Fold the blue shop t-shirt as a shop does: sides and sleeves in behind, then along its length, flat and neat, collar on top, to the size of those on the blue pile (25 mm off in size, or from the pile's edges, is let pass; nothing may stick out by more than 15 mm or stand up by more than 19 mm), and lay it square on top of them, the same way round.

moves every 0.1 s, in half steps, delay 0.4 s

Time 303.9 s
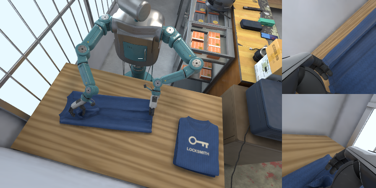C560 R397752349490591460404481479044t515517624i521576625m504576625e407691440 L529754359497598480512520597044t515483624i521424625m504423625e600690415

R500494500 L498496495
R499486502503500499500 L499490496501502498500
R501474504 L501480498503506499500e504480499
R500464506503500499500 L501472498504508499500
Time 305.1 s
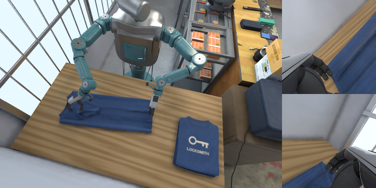C560 R398736352492593465404483478044t515517624i521576625m504577625e402682441 L529742356497599486525514596043t515483624i521424625m504424625e601682416

R517458542517500495500e490466511 L507460492506532496500
R516462544514500497500e490466511 L509464493506532496500
R518468543514500497500 L509468493505530498500
R515472540512500496500 L507472492505526498500
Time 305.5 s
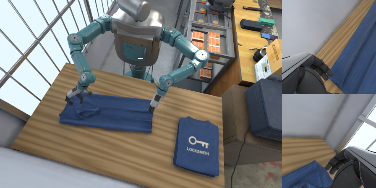C560 R401725360494597475403488477044t515517624i521576625m504577625e399675444 L530732355497600493547508588043t515483624i521424625m504424625e604677418

R514476533510500497500 L505476493505522498500e491488495
R511480528509500499500 L504482495503518497500e491488495
R508488520507500498500 L505488498503514499500
R504492512504502499500 L503492499503510499500
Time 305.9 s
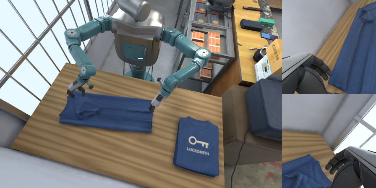C560 R404717369497599485403493476044t515517624i521576625m504577625e396668447 L531725353498600497566503575043t515483624i521424625m504424625e604673418

R502496505
hold
hold
R499508497
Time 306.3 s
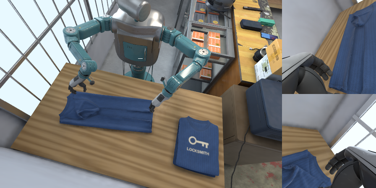C560 R407713375498600491403496476044t515517624i521576625m504577625e394665448 L532721352499600500575501567043t515483624i521424625m504424625e603672417

R498516493500498500500
R498526489
R498536482
R497548478500498500500
R496556475
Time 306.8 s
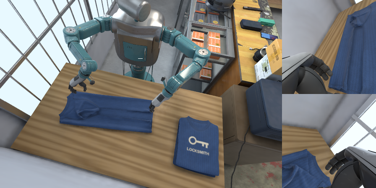C560 R407714375497600491403495476044t515517624i521576625m504577625e395665448 L532721352500600500575500566043t515483624i521424625m504424625e603671417

R494564475498498499500e514528486
R494568475497498501500
R496568475497498501500
R497570478
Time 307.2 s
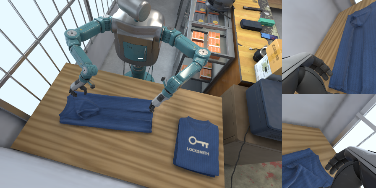C560 R406721372498600491403495475044t515517624i521576625m504577625e396670446 L532721352500600500575500566043t515483624i521424625m504424625e603671417

R500568483498498499500
R500564487
R501556492
R500548494
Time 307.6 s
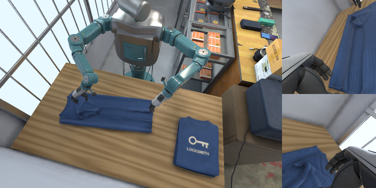C560 R405735366497600491404495474044t515517624i521576625m504577625e400677443 L532721352500600500575500566043t515483624i521424625m504424625e603671417

R501536496e510514495
R501522498
R501510496
R501504492
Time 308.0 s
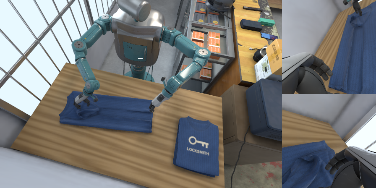C560 R405749363498599490404495473044t515517624i521576625m504577625e403685441 L532721352500600500575500566043t515483624i521424625m504424625e603671417

R503500486
R506500483
R508500477
R510498474
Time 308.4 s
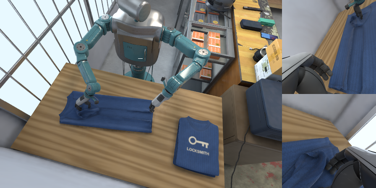C560 R405754362498599490404495473044t515517624i521576625m504577625e405687440 L532721352500600500575500566043t515483624i521424625m504424625e603672417

R508498473
R508500471
R508502471
R510500474
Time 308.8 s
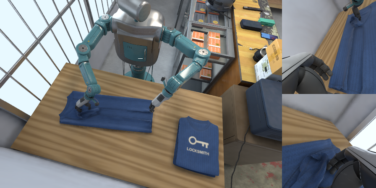C560 R406755359498599490404495473044t515517624i521576625m504577625e410689438 L532721352500600500575500566043t515483624i521424625m504424625e603672417

R509500476
R508500479
R504500484
R502498490499500502500
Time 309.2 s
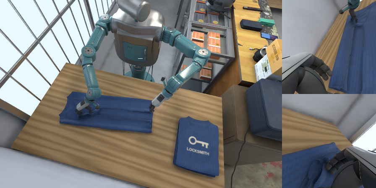C560 R408755353498599490404495473044t515517624i521576625m504577625e419691435 L532721352500600500575500566043t515483624i521424625m504424625e603672417

R502492494e533502497
R502484494
R502468494
R505456493
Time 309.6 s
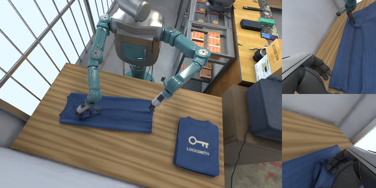C560 R410754348498599490404495473044t515517624i521576625m504577625e431693432 L532721352500600500575500566043t515483624i521424625m504424625e603672417

R507444498
R511438504503500499500
R515432512503502499500
R522432521503502499500
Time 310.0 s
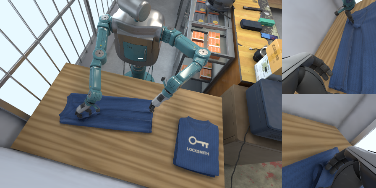C560 R410751347497599490404495473044t515517624i521576625m504577625e436692432 L532721352500600500575500566043t515483624i521424625m504424625e603671417

R525434530504502499500e454448509
R529440538e461450509
R532444541504502499500e465456513
R532448541503502497500e470462512
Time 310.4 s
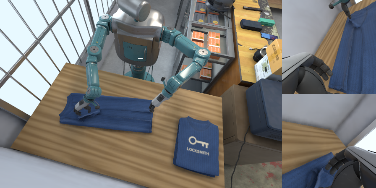C560 R413738348498600491404495473044t515517624i521576625m504577625e428684432 L532721352500600500575500566043t515483624i521424625m504424625e603671417

R529458538503502497500e479464511
R524464534503502499500
R516474525
R509484516503502499500
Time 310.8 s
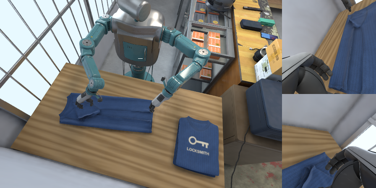C560 R419724355497600493403496474044t515517624i521576625m504577625e419674434 L532721352500600500575500566043t515483624i521424625m504424625e603671417

R506494507 L501500498
hold
hold
hold
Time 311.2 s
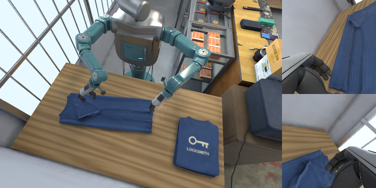C560 R424716363498600494403497475044t515517624i521576625m504577625e415667437 L532721352500600500575500566043t515483624i521424625m504424625e603671417

R495504502
R490508505
R480514508502502501500
R472520511502506501500
